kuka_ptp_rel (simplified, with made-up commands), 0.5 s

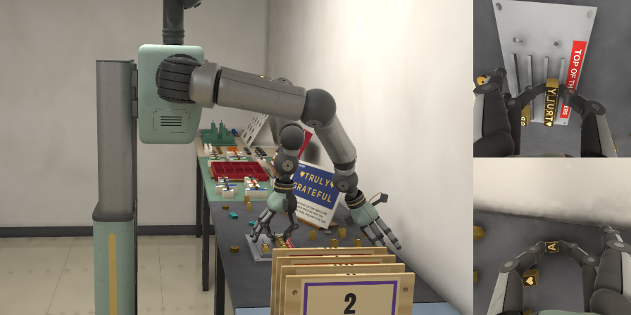R joints 83 12 -123 72 -38 -22 -131, 686 -67 30, 50 4 -86, 18 -98 6, 14, tips 0 -18 145, 23 81 144, 0 15 146, -23 86 142. L joints 83 2 -114 97 -66 -7 4, 381 -36 41, -6 0 -100, 100 0 -6, 15, tips 0 17 144, 23 -79 145, 0 -15 146, -23 -78 145. Torso joints 812. Base. Camera 52 -1687 611, 11 98 -19, 99 -11 2

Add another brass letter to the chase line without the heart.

R: PTP_REL {A1 4.65, A2 2.18, A3 2.10, A4 5.59, A5 -4.62, A6 0.13, A7 2.36}
R: GRIP(0.0)
R: SET_index({index_x 0.0, index_y -1.8, index_z 0.6})
L: PTP_REL {A1 0.02, A2 -0.06, A3 0.05, A4 -0.11, A5 -0.07, A6 0.15, A7 -0.07}
L: GRIP(17.7)
L: SET_thumb({thumb_x 0.0, thumb_y 12.2, thumb_z 4.1})
L: SET_middle({middle_x 0.0, middle_y -17.0, middle_z 7.3})
